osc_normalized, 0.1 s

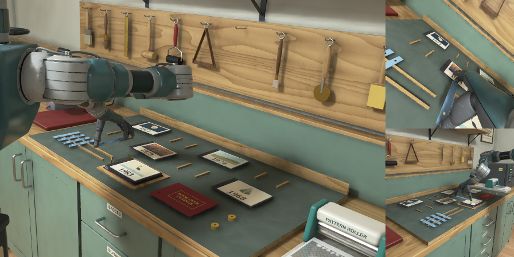R 529 -123 100, 7 2 -100, 82 -56 5, 96, tips 13 -13 123, 24 127 113, 4 115 125, -15 127 113, -28 77 109. Base. Camera -817 -535 612, 95 8 -31, 11 -99 6

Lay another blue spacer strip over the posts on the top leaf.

[-0.056, -0.072, -0.003, 0.007, -0.002, 0.000, -1.00, 0.000, 0.000, 0.000, 0.000, 0.000, 0.000, 0.000, 0.000, 0.000, 0.000, 0.000, 0.000, 0.000, 0.000, 0.000, 0.000, 0.000, 0.000]
